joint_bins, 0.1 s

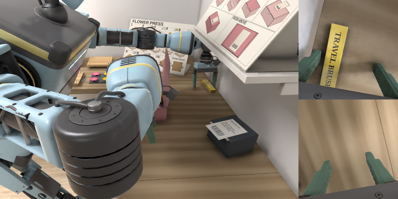R joints 129 38 -99 131 82 -83 92, 409 -125 98, 21 0 -98, 3 -100 0, 63. L joints 107 30 -75 35 89 -85 -77, 682 357 17, 3 -21 -98, -98 -17 0, 97. Torso joints 382. Base. Camera 406 -615 517, -1 85 -53, 100 3 2

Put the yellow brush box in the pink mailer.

128 128 128 128 128 128 128 146 128 127 128 127 128 128 127 219 128 128 128 128
